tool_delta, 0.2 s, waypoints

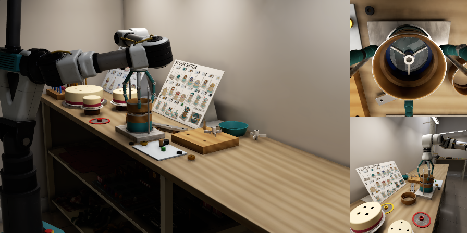R -156 526 2145, 0 100 0, -5 0 100, 106, tips 0 -59 199, 52 30 200, -50 30 199. Base. Camera 674, 0 26 96, 100 0 0

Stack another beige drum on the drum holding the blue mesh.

R500500510500500500485t500515499i479487499m522487499 B500500500
